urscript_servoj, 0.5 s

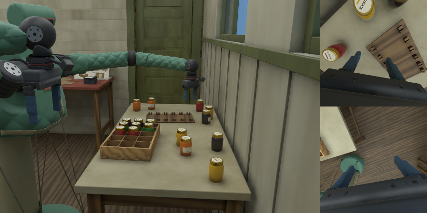R joints 44 106 -30 120 -72 97 -159, 484 -625 314, 0 0 -100, 0 -100 0, 110. L joints 93 56 -95 88 -88 87 -11, 852 432 119, 0 -1 -100, -68 -73 1, 70. Torso joints 604. Base. Camera 893 -1302 526, -13 96 -26, 99 14 0
servoj([0.7697, 1.8484, -0.5199, 2.0857, -1.2639, 1.6968, -2.7762]) # right
rq_move(0) # right
servoj([1.6266, 0.9759, -1.6547, 1.5395, -1.5322, 1.5256, -0.1880]) # left
rq_move(93) # left
set_torso([0.604])
set_base([0.000, 0.000, 0.0000])

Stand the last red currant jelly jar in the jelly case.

servoj([0.7700, 1.8506, -0.5250, 2.0868, -1.2648, 1.6919, -2.7777]) # right
servoj([1.6094, 0.9583, -1.6379, 1.2898, -1.5389, 1.5296, -0.4311]) # left
set_torso([0.606])
set_base([0.000, 0.000, -0.0001])
